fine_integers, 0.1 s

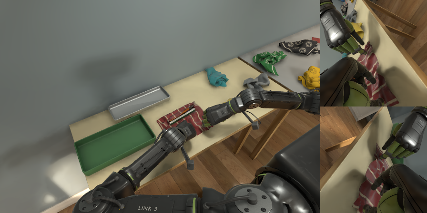R 418 -59 809, 47 -2 -88, 6 100 1, 20, tips 15 23 124, 15 71 125, 7 44 74, -10 40 66, -21 39 60. L 414 94 810, 47 1 -88, -5 100 -1, 19, tips 15 -23 124, 15 -70 126, 6 -44 74, -10 -40 66, -21 -39 60. Base. Camera 53 390 1515, 59 -32 -74, -50 -87 -2
41785,-5924,80942,804,26535,-12,1962,1504,2271,12436,1550,7061,12547,651,4406,7425,-1010,3986,6566,-2148,3886,5976,41395,9365,80959,-767,26555,-11,1914,1493,-2295,12443,1482,-7037,12578,586,-4381,7396,-955,-3978,6559,-2112,-3891,5982,0,0,0

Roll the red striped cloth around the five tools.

41748,-5849,80981,978,27285,34,1963,1504,2270,12437,1503,7116,12553,648,4400,7429,-946,4001,6578,-2104,3889,5993,41383,9399,80987,-930,27297,-20,1918,1492,-2294,12444,1459,-7033,12573,577,-4368,7391,-955,-3976,6566,-2093,-3894,5992,-6,6,1
